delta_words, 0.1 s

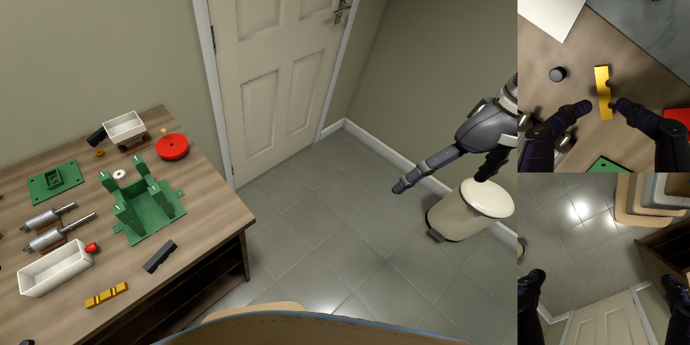R 301 320 219, 0 100 0, -99 0 -16, 126, tips 0 -74 146, 0 74 147. L -658 526 192, 0 100 0, -96 0 27, 26, tips 0 22 146, 0 -21 146. Base. Camera 577, 0 80 60, 100 0 0

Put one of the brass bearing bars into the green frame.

R right 0i500500500 L left 1 down 23 near 1 ccw 5 open 1t500500500i500500500
